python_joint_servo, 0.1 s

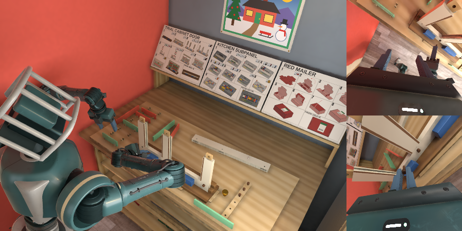R joints 81 20 -110 115 14 -86 -27, 493 -21 150, 85 5 -53, -34 -72 -61, 11. L joints 89 41 -71 123 85 -103 100, 404 137 290, 24 0 -97, 36 -93 9, 66. Torso joints 432. Base. Camera -204 -743 1154, 62 50 -61, 64 -77 3
right.servo_j([1.412, 0.346, -1.917, 2.000, 0.250, -1.497, -0.470])
right.gripper.move(0.011)
left.servo_j([1.548, 0.724, -1.241, 2.139, 1.480, -1.799, 1.749])
left.gripper.move(0.066)
torso.move(0.432)
base.move(0.000, 0.000, 0.000)

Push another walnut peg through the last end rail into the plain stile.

right.servo_j([1.406, 0.237, -1.978, 1.906, 0.202, -1.514, -0.541])
right.gripper.move(0.000)
left.servo_j([1.547, 0.725, -1.240, 2.140, 1.480, -1.798, 1.749])
